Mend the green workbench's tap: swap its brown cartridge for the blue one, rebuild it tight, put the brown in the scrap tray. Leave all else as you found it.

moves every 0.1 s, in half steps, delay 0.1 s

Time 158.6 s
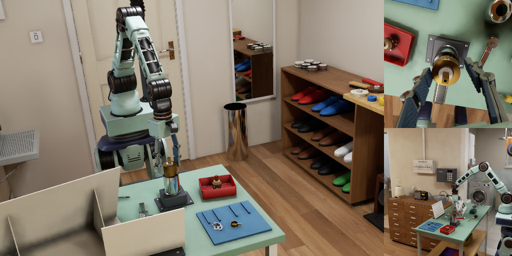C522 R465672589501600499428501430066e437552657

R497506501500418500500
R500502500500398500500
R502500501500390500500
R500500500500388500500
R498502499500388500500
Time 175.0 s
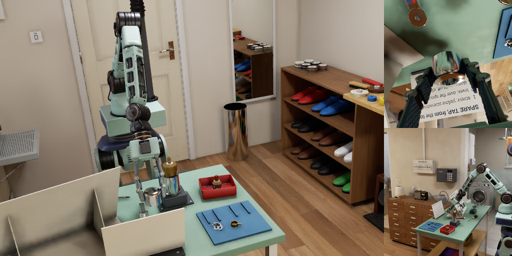C522 R452678557513580442597502525057e436554653

R527424571503492503500
R529426572502490501500
R527426571503490499500
R527428571503488497500
R526432569503486497500
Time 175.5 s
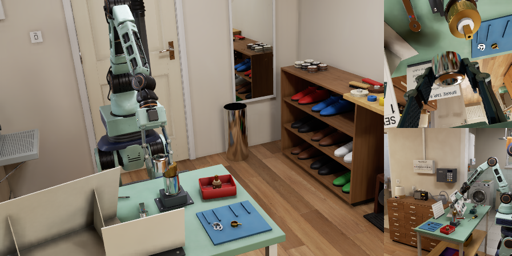C522 R460657577516581444595504532057e423539674

R522444558502488496500
R520464544502490496500
R515494526
R508522512501496498500
R503542503
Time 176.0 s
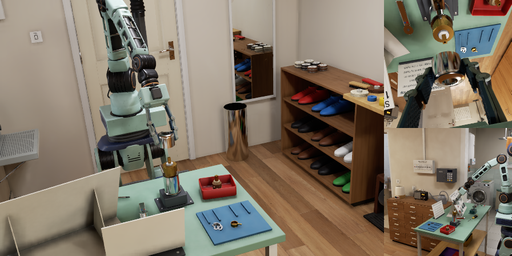C522 R465645591522581446591502541057e415534689

R501546498
R500550500
R500546500
R499538502
R499532502
